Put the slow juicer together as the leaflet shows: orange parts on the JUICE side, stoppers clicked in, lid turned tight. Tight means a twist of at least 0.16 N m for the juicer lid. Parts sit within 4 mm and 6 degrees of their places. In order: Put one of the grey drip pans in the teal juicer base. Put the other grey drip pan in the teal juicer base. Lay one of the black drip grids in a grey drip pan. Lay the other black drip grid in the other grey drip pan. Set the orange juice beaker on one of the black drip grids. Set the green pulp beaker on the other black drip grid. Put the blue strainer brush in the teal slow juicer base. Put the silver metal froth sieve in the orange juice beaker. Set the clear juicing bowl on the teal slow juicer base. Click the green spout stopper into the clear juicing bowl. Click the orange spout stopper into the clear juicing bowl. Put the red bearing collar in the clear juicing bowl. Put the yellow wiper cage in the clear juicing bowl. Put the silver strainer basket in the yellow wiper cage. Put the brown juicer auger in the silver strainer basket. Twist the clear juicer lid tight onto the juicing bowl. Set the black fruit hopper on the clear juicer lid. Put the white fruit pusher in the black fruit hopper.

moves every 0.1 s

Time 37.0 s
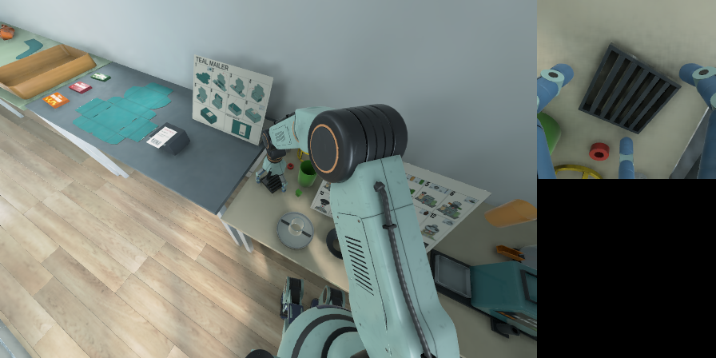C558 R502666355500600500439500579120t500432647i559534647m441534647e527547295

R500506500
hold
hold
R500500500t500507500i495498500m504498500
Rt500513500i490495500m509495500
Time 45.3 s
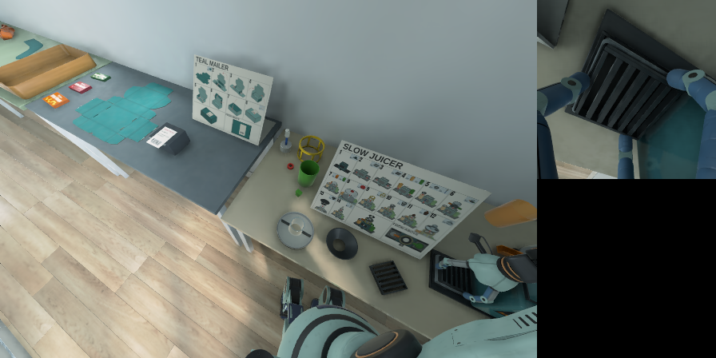C558 R652663261500600500588500452093t500449647i548527647m450528646e604529251

Rt500498500i502501500m498501500
Rt500496500i503502500m496502500
Rt500489500i506504500m494505500
Rt500488499i506505499m494505500
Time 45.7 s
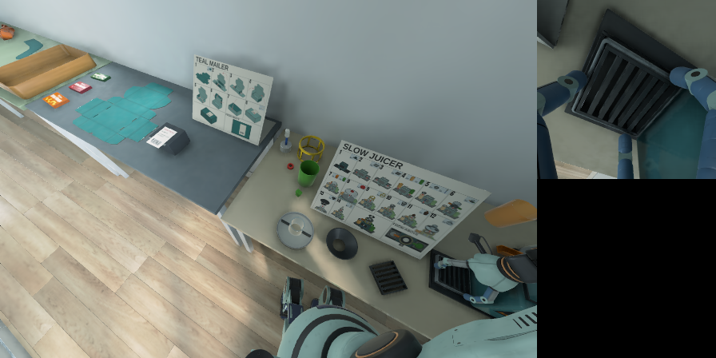C558 R652663261500600500588500452103t500444647i553529647m446530647e604529251

Rt500493499i502503499m499502500
Rt500499500i499501500m503499500
R500496500m503499500
R500489500
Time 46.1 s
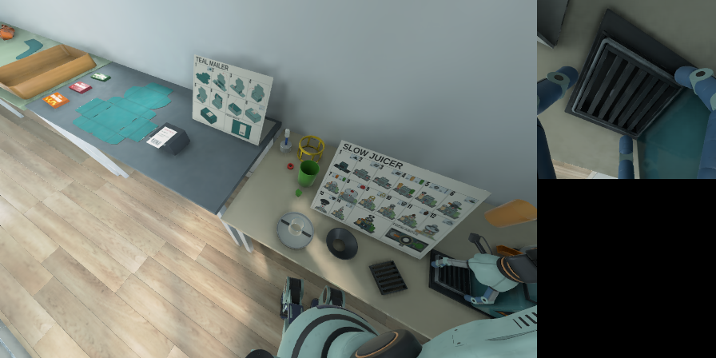C558 R652662261500600500588500452110t500437647i554532647m445531647e604529251

R500484500m501500500
R500482500
R500486500
hold
